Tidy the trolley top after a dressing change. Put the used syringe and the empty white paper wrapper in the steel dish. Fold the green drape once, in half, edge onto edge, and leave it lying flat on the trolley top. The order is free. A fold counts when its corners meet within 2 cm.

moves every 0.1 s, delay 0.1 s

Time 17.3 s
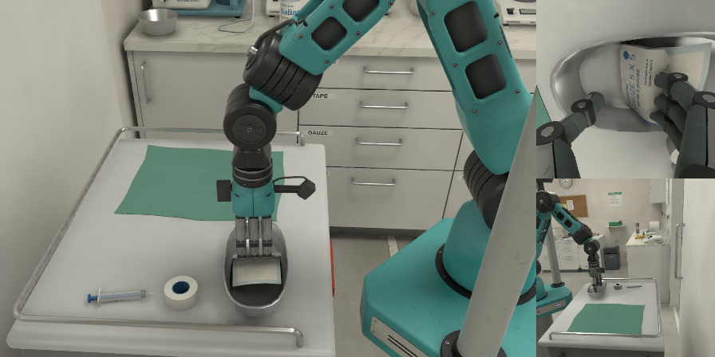C534 R494643412500600500504500400038t500473622i519526623m500527623r481527623

hold
hold
R500490500
R499480500
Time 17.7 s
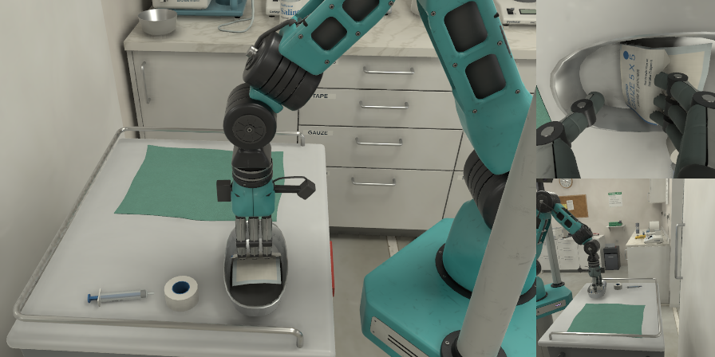C534 R494643412500600500504500400038t500473622i519526623m500526623r481526623

R492469498
R484464494
R472471487500501500500
R461484483
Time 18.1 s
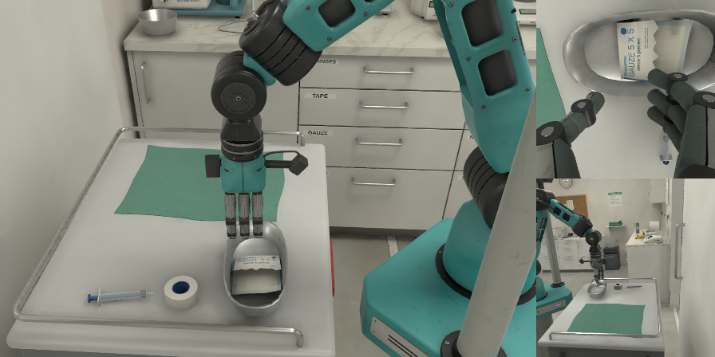C534 R489629410499600500504500400038t500473622i519526623m500526623r481526623

R454495480500501499500
R454500480
R454503479500501500500
R454503480500502501500
